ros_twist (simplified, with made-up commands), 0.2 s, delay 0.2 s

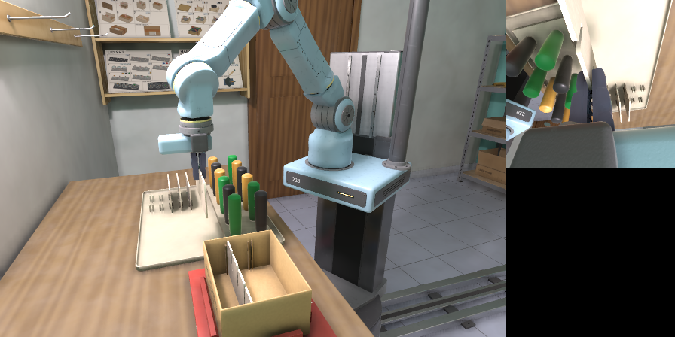R 618 10 193, 0 0 -100, 87 -50 0, 2. Camera 996 536 427, -68 -66 -33, -69 72 -2

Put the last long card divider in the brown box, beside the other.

twist: {linear: {x: 0.040, y: 0.235, z: 0.014}, angular: {x: 0.00, y: 0.00, z: 0.00}}
gripper: {position: 0.000}
